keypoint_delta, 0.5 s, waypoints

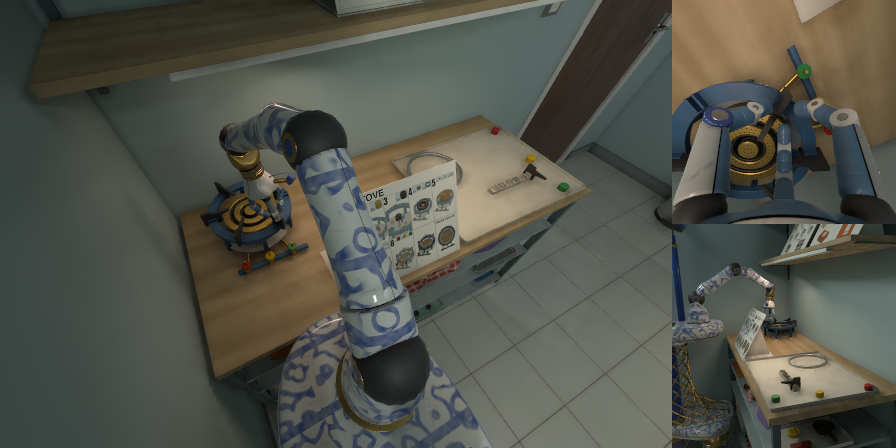R -184 652 550, 20 98 -7, -51 4 -86, 29, tips 0 -24 146, 18 11 146, -19 11 146. Base. Camera 1600, 0 79 61, 100 0 0

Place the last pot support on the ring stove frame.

R506484503505499508495501496t500498500i505502500m495502500 B500501500
